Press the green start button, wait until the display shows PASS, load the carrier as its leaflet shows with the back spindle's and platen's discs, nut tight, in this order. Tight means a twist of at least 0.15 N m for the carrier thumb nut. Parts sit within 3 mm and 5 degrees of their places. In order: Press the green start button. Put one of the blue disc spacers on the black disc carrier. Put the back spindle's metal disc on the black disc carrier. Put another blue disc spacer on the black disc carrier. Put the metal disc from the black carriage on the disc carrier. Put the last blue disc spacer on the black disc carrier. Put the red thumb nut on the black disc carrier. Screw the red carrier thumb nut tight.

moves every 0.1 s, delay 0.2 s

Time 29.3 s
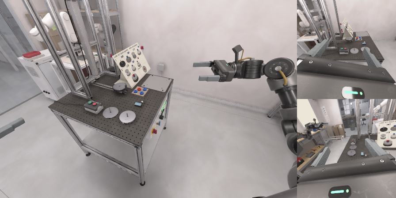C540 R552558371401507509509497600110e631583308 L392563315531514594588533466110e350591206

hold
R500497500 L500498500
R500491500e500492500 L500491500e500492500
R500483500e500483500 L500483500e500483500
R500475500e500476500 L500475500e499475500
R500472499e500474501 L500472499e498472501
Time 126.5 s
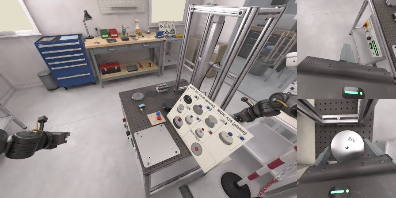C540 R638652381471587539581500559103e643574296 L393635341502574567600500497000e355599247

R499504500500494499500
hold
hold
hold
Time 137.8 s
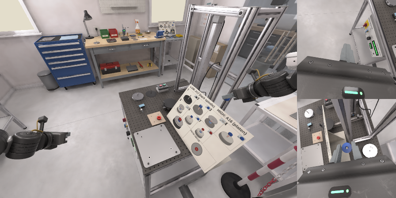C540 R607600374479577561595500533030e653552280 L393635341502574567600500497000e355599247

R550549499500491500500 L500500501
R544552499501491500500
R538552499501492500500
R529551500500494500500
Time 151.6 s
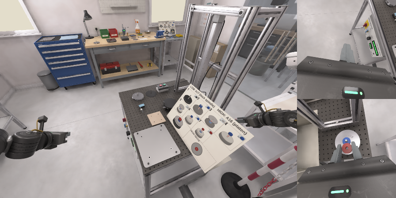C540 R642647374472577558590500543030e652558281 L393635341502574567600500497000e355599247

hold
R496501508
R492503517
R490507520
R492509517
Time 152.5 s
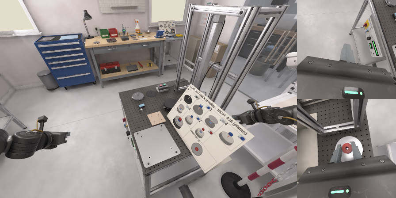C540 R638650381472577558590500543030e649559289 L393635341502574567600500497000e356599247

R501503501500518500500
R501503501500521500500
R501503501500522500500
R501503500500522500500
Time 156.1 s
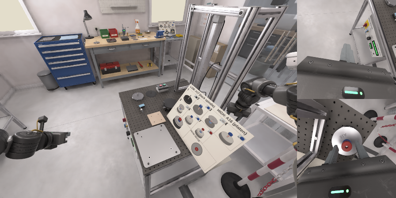C540 R639654380502600504587500450052e626559320 L393635341502574567600500497000e356599247

R500500499499500501460
R500500499500500500460
R500500500500500500467
hold
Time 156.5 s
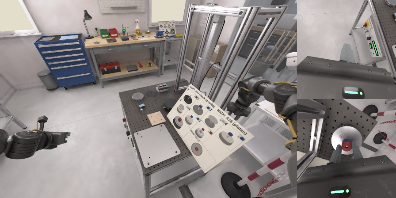C540 R639654380500600500587500450031e621561325 L393635341502574567600500497000e356599247

hold
hold
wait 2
R499500500500523500500
R499500500500547500500
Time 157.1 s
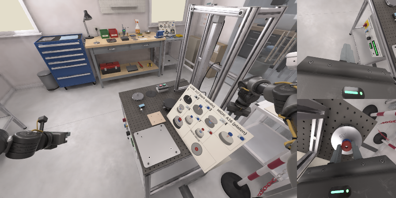C540 R639654380500600500587500450031e620561325 L393635341502574567600500497000e355599247

R499500500500562500500
R499500500500562500500
R499500500500563500500
R499500500500563500500
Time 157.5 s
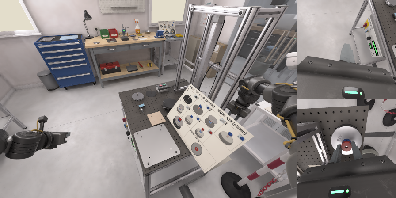C540 R639654380500600500544500410030e620563325 L393635341502574567600500497000e355599247

R499500500500564500500
R499500500500564500500e498503502
R499500500500563500500
R499500501500563500500e497500501
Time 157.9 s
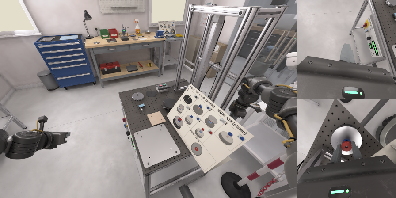C540 R639654380500600500462500408030e619566325 L393635341502574567600500497000e355599247

R499500501500563500500
R499500501500563500500e498499501
R499500501500563500500
R500500501501563500500e503499499
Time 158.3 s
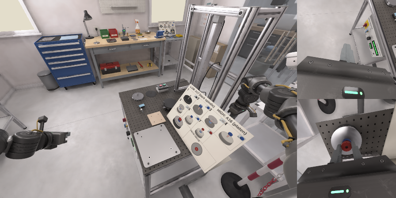C540 R639654380501600499406500467030e618567326 L393635341502574567600500497000e355599247

R500500501501564500500e503499499
R500500501501562500500
R500500501500561500500e499499500
R500500501500558500515
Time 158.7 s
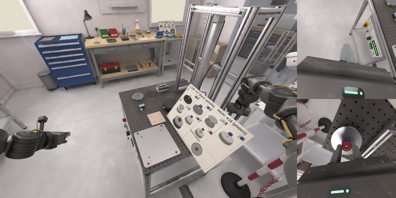C540 R639654380500600500413500549031e618567326 L393635341502574567600500497000e356599247

R501500500500539500510
R501501500500519500500 L500500501
R501501499500505500500
hold
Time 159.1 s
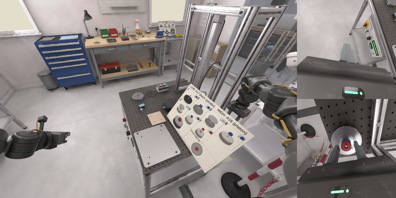C540 R639654380500600499460500592040e618567326 L393635341502574567600500497000e356599247

hold
hold
hold
hold
hold
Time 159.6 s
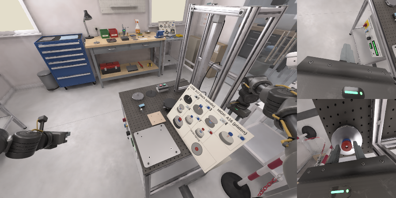C540 R639654379500600499462500593041e618567326 L393635341502574567600500497000e356599247

R500499500501478500500
R500499500501456500500
R499500501500442500500 L500500499
R500500500500440500500
R499500501500440500500 L499500500
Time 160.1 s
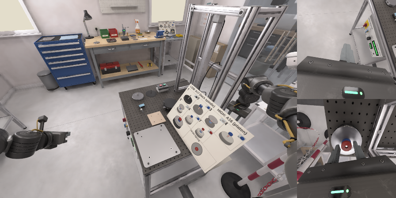C540 R639654380500600500432500573041e619566325 L393635341502574567600500497000e356599248

R500500500500441500500e502490499
R500500500500441500500
R500499499500441500500
R500499499500441500500
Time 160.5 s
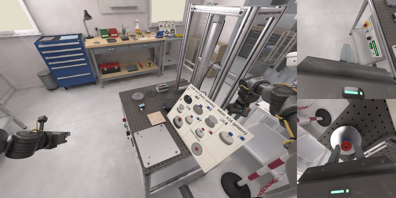C540 R639654380500600500400500501041e619564325 L393635341502574567600500497000e355599247

R500500500500441500500
R500500500500441500500
R500500500501441500500e502499498
R500499500501441500500
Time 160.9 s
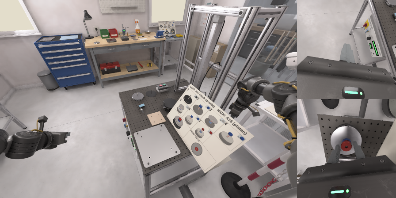C540 R639655380500600499429499429041e620561325 L393635341502574567600500497000e356599247

R501500500500441500500e500501500
R500500500500441499500e501501499
R500500501500442500500 L500500500
R500499500500442500500e500500499
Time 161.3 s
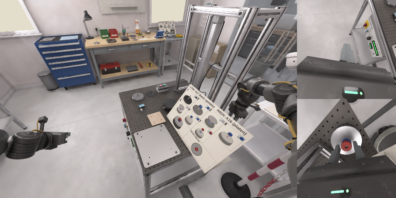C540 R639654380500600500502500400041e620559325 L393635341502574567600500497000e355599247

R500500499500442500500
R501500499500452500500e501501500
R500499500500464500460
R500500500500480500500
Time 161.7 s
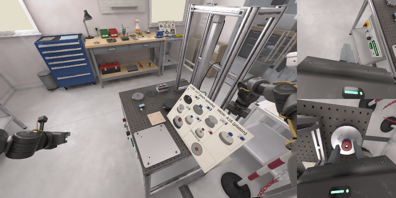C540 R639654380500600500571500430041e621560325 L393635341502574567600500497000e356599247

R500500500500491500500
hold
hold
hold
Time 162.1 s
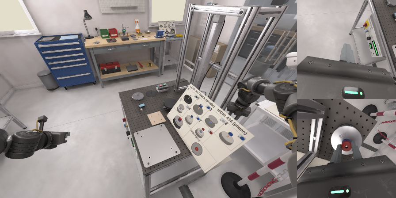C540 R639654380500600500587500450030e621559325 L393635341502574567600500497000e355599247

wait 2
R500500500501524500500
R500500501500548500500
R500500501500563500500
R500500501500564500500
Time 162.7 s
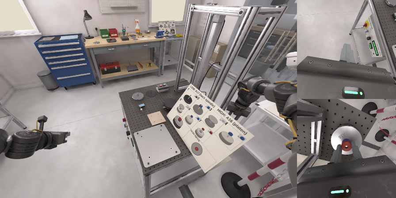C540 R639654380500600500576500435030e621560325 L393635341502574567600500497000e355599247

R500500501500563500500
R500500500500564500500
R500500500500564500500
R500500500500564500500
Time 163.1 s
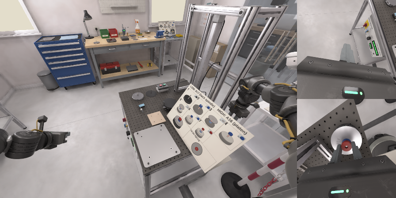C540 R639654380500600500501500400030e619564326 L393634341502574567600500497000e355599248

R500500500500564500500e498503501
R500500500500563500500
R500500501500563500500e499498500
R500500501500564500500
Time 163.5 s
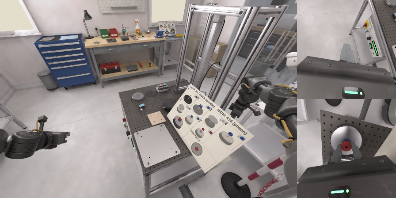C540 R639654380500600500425500434030e618567326 L393635341502574567600500497000e355599247

R500500500500564500500e502499499
R500500501500564500500
R500500500500564500500e501500500
R500500500500564500500e501499500
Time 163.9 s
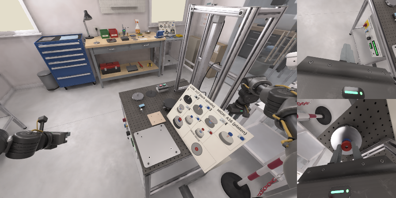C540 R639655380500600500401500514030e618567326 L393635341502574567600500497000e356599247

R500500501500563500500
R500500501500559500515
R500500501500541500511
R500500500500519500500
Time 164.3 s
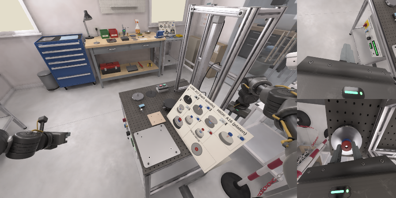C540 R639655380500600500445500584030e618568326 L393635341502574567600500497000e356599247

R500500500
hold
R500499500500500500500
hold
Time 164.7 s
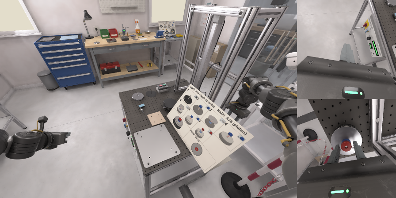C540 R639655380500600500469500595041e617569326 L393635341502574567600500497000e356599247

R500500500
hold
R501500499
hold
hold
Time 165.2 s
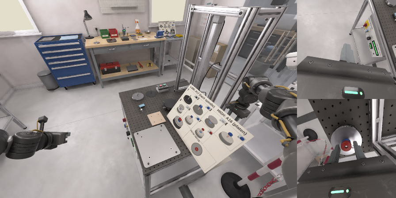C540 R639655380500600500469500595041e617569326 L393635341502574567600500497000e356599247

R499500501
hold
hold
R500499500500478500500
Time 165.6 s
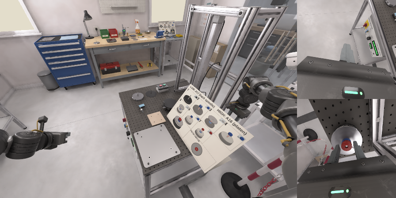C540 R639655380500600500469500595041e617569326 L393635341502574567600500497000e356599247

R500499499500455500500
R500500499500440500500e508490496
R500500499500439500500
R500500499500440500500
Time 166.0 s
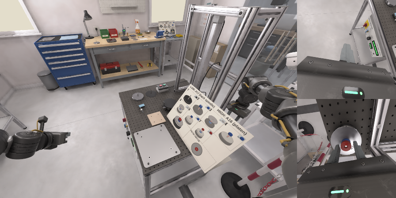C540 R639655380500600500445500583041e617568326 L393635341502574567600500497000e356599247

R500499500500440500500
R500500500500440500500
R500500500500440500500
R500500500500440500500
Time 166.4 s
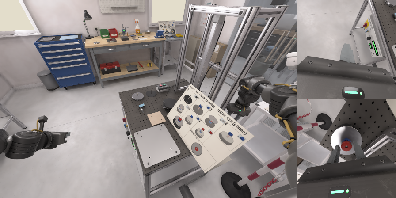C540 R639654380500600500401500516041e620564325 L393635341502574567600500497000e356599247

R500500500500440500500
R500500500500440500500
R500500500500440500500e501496500
R500499500501440500500
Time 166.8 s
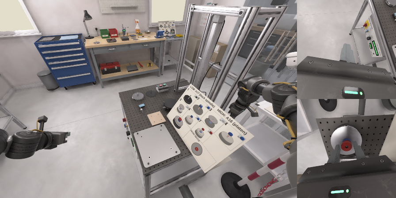C540 R639654380500600500421500439041e620561325 L393635341502574567600500497000e355599247

R500500500501440500500e503501498
R500499500500440500500
R500500500500440500500e498503501
R500500500500440500500
